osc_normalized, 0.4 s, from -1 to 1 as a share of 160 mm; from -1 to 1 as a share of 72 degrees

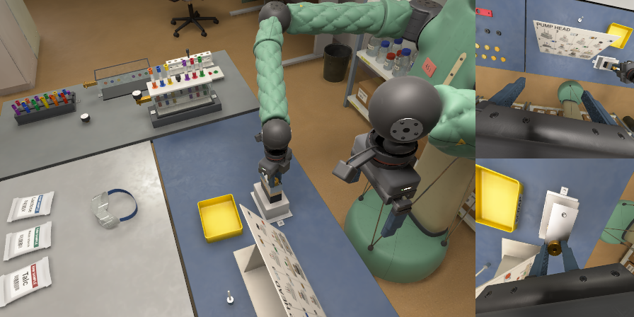R 766 116 977, 0 0 -100, -85 -53 0, 25. L 729 503 1352, 0 0 -100, 0 -100 0, 110. Camera 1017 800 1863, -13 -67 -73, -96 26 -6

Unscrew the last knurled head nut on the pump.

[0.003, -0.004, 0.001, 0.001, 0.001, 0.636, 1.00, -0.002, -0.001, 0.001, 0.000, 0.000, 0.000, -1.00]
